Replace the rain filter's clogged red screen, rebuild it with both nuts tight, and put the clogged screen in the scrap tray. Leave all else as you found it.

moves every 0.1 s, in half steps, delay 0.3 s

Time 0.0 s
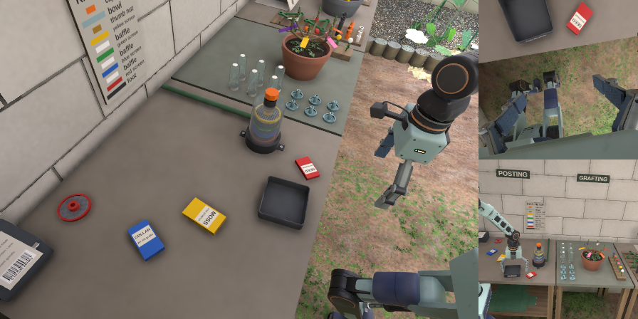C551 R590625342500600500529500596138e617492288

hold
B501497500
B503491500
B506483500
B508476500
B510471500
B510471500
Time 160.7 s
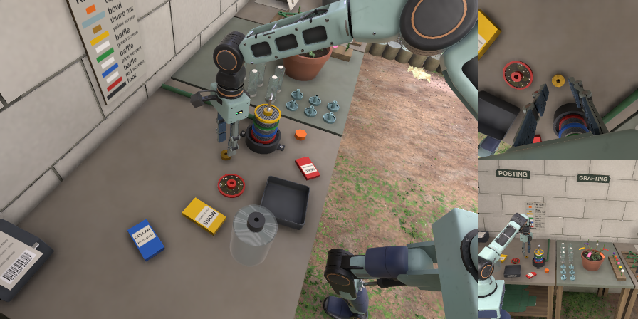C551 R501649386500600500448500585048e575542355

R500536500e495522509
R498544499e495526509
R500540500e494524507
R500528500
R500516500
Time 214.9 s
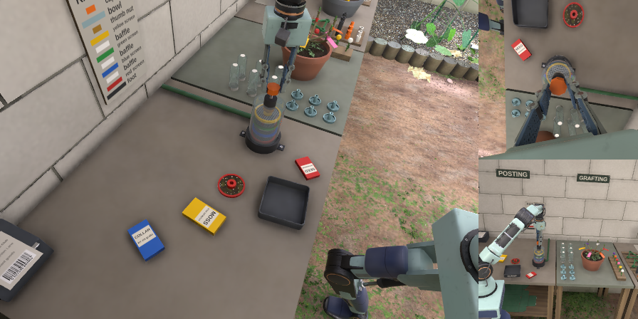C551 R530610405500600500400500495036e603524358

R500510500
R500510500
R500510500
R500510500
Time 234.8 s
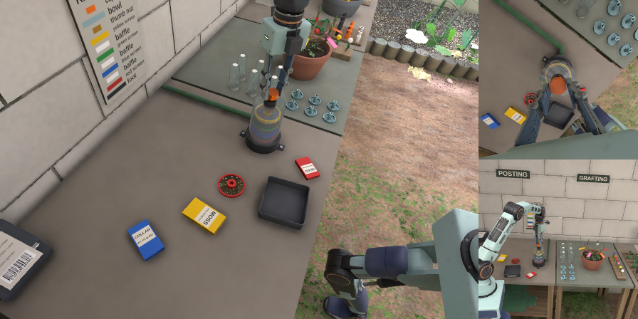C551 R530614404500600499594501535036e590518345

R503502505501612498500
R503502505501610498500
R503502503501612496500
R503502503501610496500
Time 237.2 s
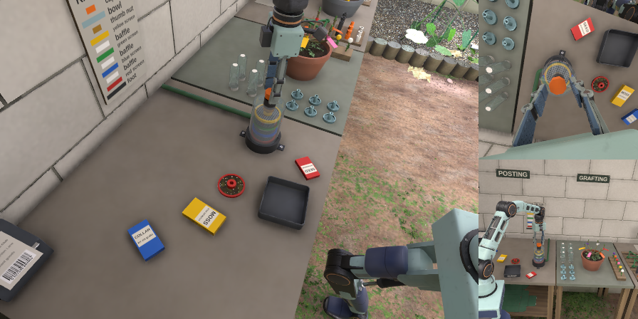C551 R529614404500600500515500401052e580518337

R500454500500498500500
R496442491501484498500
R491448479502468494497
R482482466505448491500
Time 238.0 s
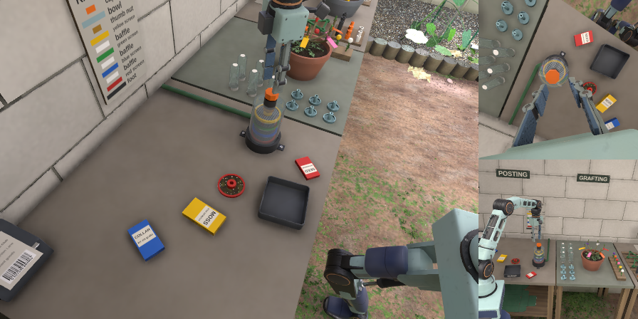C551 R527603399504600503543501410047e581514333

R476544452513422491497
R474542450514424493500
R474540450514422495500
R476540452515424498500
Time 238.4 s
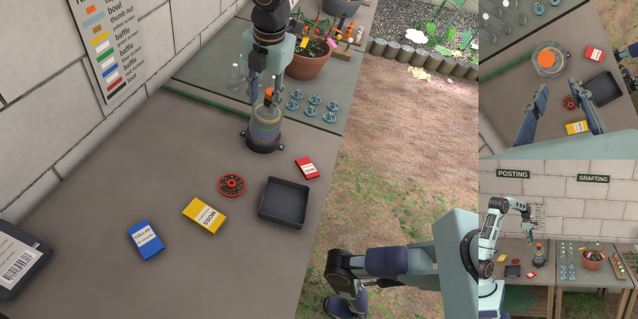C551 R522613388508598515587500450046e579511327

R476542452515424500497
R474542450514422504500
R474540450513422506500
R474540450514422508500
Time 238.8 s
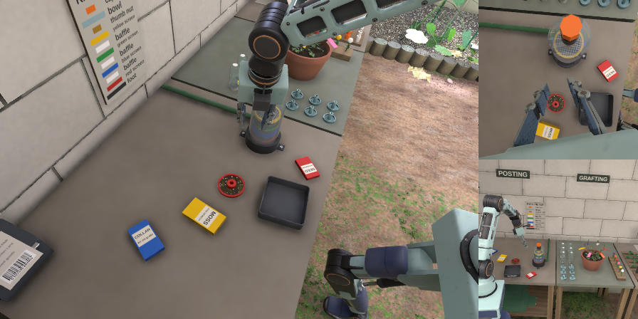C551 R516622377498596529600500507043e581507320

R474542450512424509497
R475546456510432509500
R479552461506442510500
R487554472502460507500
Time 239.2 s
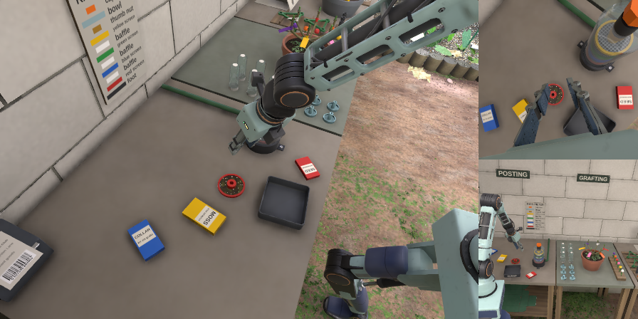C551 R511631366475591532579500561040e583505316

R493552486501478504500
R495542495
R500526500
R501510502
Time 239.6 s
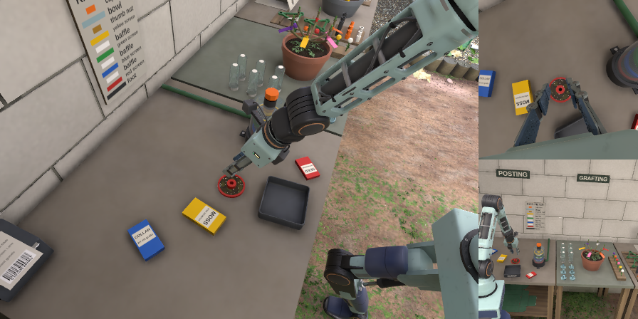C551 R507642359459588524550500586038e580507318

R500502500500500500500
R500500500
hold
R500504500
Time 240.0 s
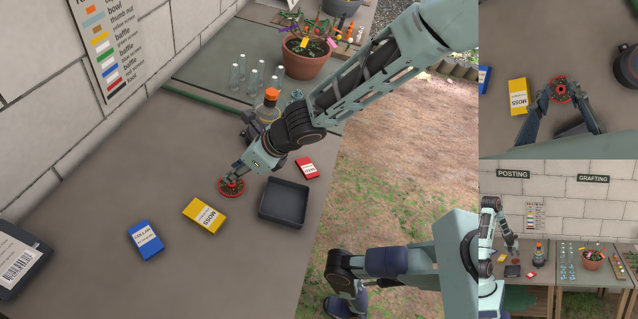C551 R506647359458588523549500587038e574511317

R500518500
R500534500
R500542500
R499540502e460530481
R499528502e470522482
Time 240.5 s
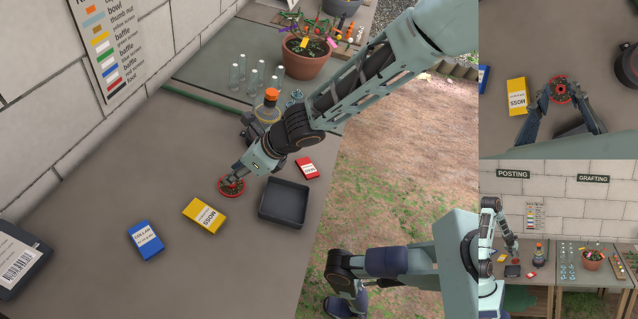C551 R507650359459588523549500587038e573512317

R498516499e482512489
R500506500e493504496
Re498502499
hold
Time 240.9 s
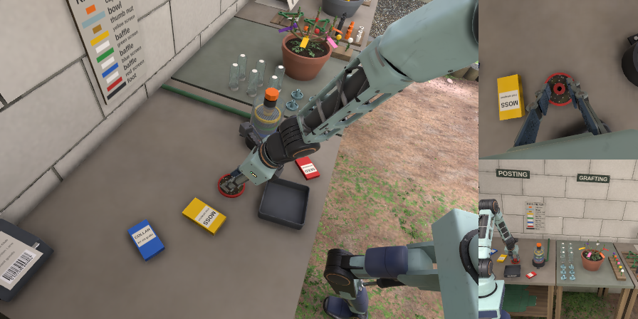C551 R506657359459588523548500587038e565517314

hold
R500500500500500500479
hold
hold
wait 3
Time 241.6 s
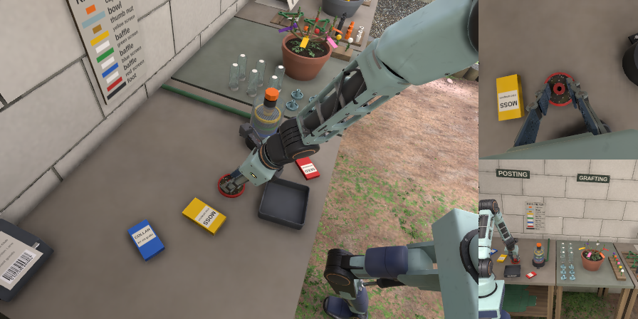C551 R506658359458588523549500587038e564518314

hold
hold
hold
R500500500500500500490
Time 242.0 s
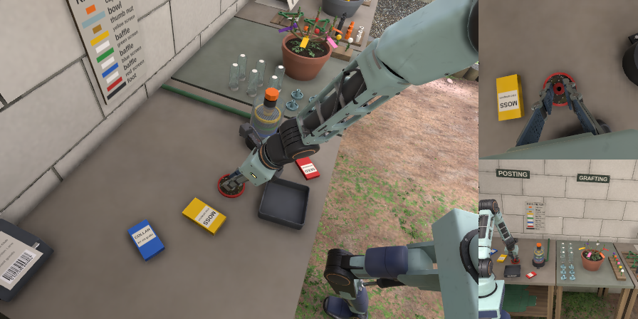C551 R506658359458588523549500587023e564518314

hold
hold
hold
hold
R500478500
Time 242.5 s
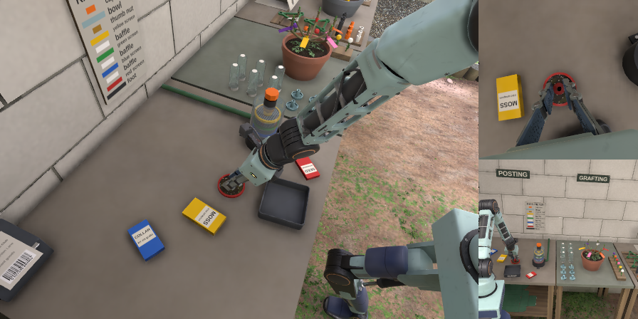C551 R506658359458588523549500587023e564518314

R502454501500502500500
R509434496500508500500
R519432493500518500500
R534452488501534498500
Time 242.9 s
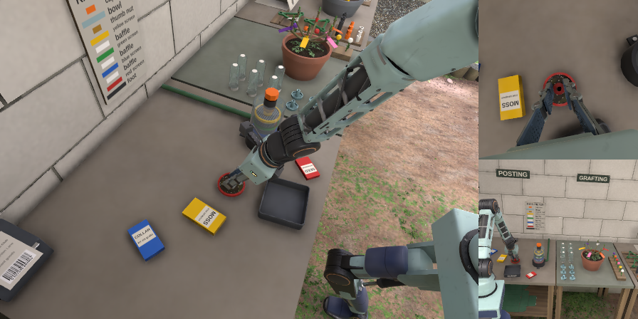C551 R506654359458588523549500587023e566517314

R546478483501548498500
R553492481502558501500
R563496480502566501500
R572500478502572499500
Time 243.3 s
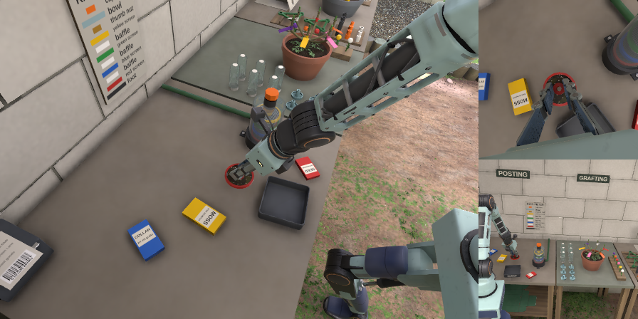C551 R512643357464588530564500577023e575508308

R575504477501576498500
R573504474501578498500
R569504475501572498500
R560502479502562499500e493514463
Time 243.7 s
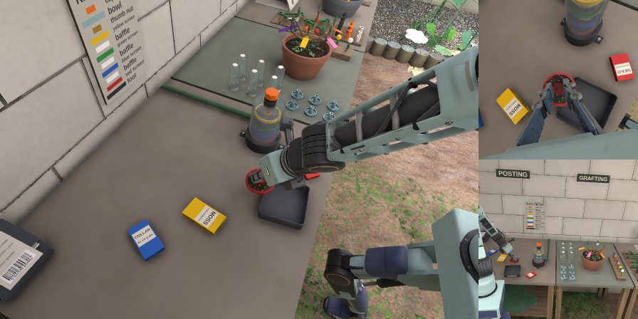C551 R526642352482588544593500536023e571508284

R545502485501544498500e495510480
R527502491500528500500e494506490
R512502495500512500500e497502497
Re498502499
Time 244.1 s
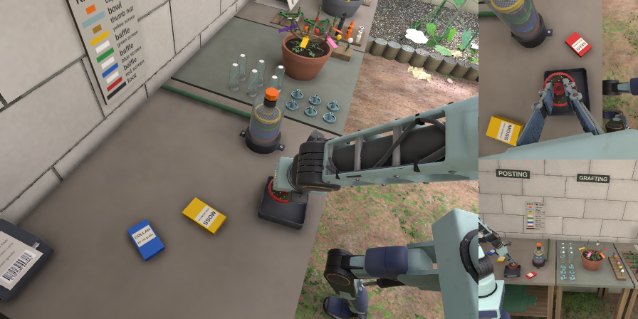C551 R540643347506588548599500487023e569512271

hold
hold
R498522499
R495544497
R491554494500500500500
